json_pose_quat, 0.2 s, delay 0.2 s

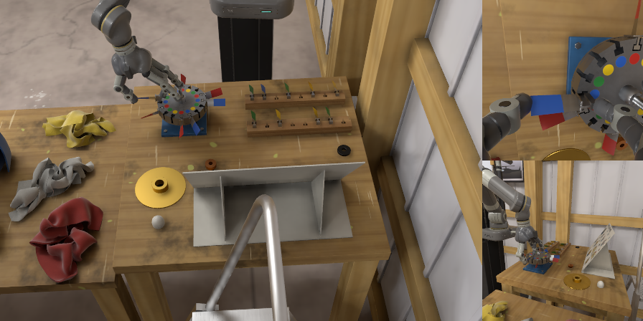R 584 -243 117, 0 18 -98, -11 98 18, 68, tips 0 -46 176, 30 95 177, 0 45 178, -30 95 176. Base. Camera 1717 162 1217, -63 -7 -77, -8 100 -3
{"arm": {"position": [0.584, -0.243, 0.117], "rotation": [0.003, -0.054, 0.994, 0.092], "gripper": 0.068, "thumb": [0.000, -0.046, 0.176], "index": [0.030, 0.095, 0.177], "middle": [0.000, 0.045, 0.178], "ring": [-0.030, 0.095, 0.176]}, "base": [0.000, 0.000, 0.000]}

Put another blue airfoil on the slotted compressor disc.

{"arm": {"position": [0.585, -0.243, 0.107], "rotation": [0.015, -0.063, 0.992, 0.107], "gripper": 0.053, "thumb": [0.000, -0.035, 0.174], "index": [0.030, 0.095, 0.176], "middle": [0.000, 0.028, 0.175]}}
